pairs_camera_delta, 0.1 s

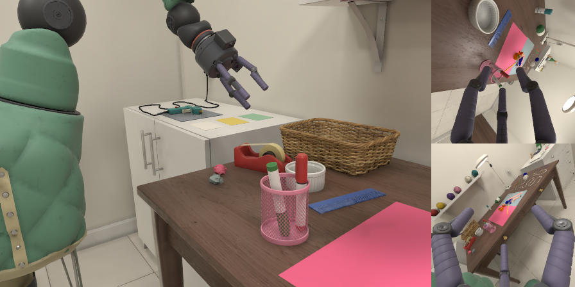R -323 -39 204, 100 5 -2, -4 37 -93, 102. L 75 -103 724, 61 75 -27, 78 -62 6, 52. Camera 321, -4 -96 -27

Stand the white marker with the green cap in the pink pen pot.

R: position x=+0 y=+0 z=+0 | L: position x=+0 y=-2 z=+5 rotation rx=+0.0 ry=-1.0 rz=-0.2
